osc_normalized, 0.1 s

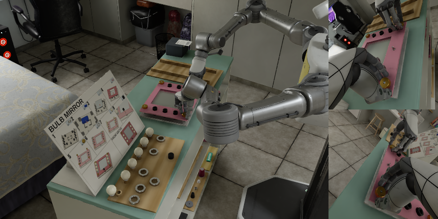R 581 -96 878, 1 -1 -100, 6 100 -1, 27, tips 15 29 134, 26 73 136, 7 72 135, -11 45 67. L 572 137 878, -1 1 -100, -65 76 1, 29, tips 15 -28 134, 26 -73 136, 7 -73 136, -11 -44 70. Base. Camera 242 1255 1740, 29 -76 -59, -93 -36 -1

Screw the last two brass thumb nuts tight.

[0.000, 0.000, 0.000, 0.002, -0.006, 0.292, 0.46, 0.000, 0.000, 0.000, 0.000, 0.000, 0.000, 0.000, 0.000, 0.000, 0.000, -0.006, 0.005, -0.005, -0.003, 0.000, -0.001, 0.006, 0.296, 0.44, 0.000, 0.000, 0.000, 0.000, 0.000, 0.000, 0.000, 0.000, 0.000, 0.000, 0.000, 0.000, 0.000, 0.000, 0.000]
